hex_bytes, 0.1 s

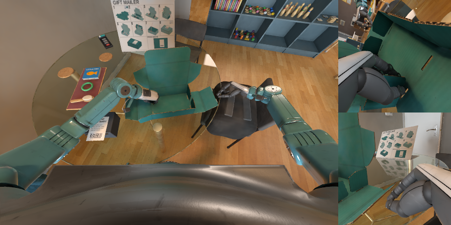R 286 517 392, -77 63 -12, -33 -22 92, 0, tips 15 40 123, 17 52 125, 7 44 68. L -95 544 366, -4 95 32, -99 1 -13, 0, tips 19 -40 123, 25 -53 125, 3 -49 124. Base. Head 0 62. Camera 564, 0 88 47, 100 0 0

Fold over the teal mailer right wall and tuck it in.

8328038AF800800800FFC800800800800800800800800800800800800800800800FFF800800800800800800800800800800800800800800
